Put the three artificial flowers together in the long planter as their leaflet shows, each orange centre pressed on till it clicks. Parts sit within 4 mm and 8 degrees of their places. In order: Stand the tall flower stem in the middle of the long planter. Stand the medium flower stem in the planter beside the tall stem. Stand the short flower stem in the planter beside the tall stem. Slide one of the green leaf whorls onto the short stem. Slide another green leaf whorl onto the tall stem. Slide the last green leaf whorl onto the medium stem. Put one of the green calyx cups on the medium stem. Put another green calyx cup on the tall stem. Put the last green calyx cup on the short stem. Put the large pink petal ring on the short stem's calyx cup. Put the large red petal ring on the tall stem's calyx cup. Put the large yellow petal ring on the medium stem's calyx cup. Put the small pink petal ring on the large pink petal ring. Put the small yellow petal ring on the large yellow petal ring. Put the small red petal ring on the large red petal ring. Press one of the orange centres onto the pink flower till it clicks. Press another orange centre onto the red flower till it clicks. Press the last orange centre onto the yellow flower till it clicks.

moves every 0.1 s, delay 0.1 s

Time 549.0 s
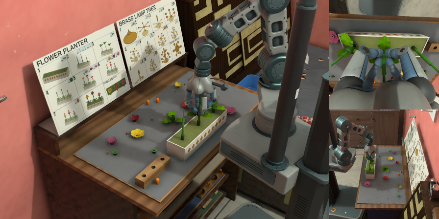C534 R536737594500600500402500482016t500483658i517500657m500517657r482500657e591625600

R500486500t500497500i503500500m500503500r497500500
R500476500t500498500i502500500r499500500
R500464500i502500500m500501500
R500455500500499499500t500499500
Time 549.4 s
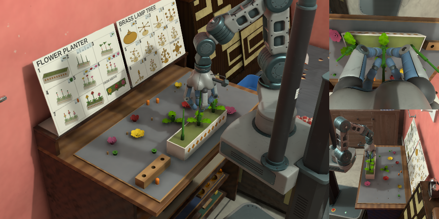C534 R536731594499600500402499482023t500479658i521500657m500521657r478500657e595625600

R500450501500498499500r499500501
R499454502500497499500m500501501
R496465504
R490479509500498499500m500501500
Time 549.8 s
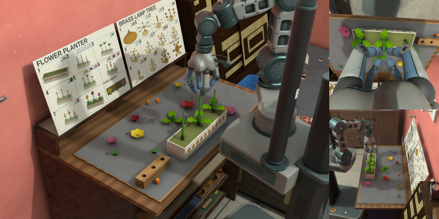C534 R536711594500600500402500479025t500478658i522500657m500522657r478500658e604624602

R482492518500498500500
R478505523500498500500
R479518523
R480530520501498500500
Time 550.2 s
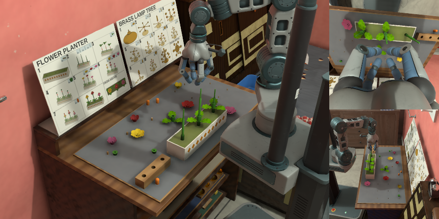C534 R530707601500600499403500476026t500478658i522500657m500522657r477500658e599624602

R482540518501497501500
R483546518501497501500
R484549518500498501500
R484549517500498501500
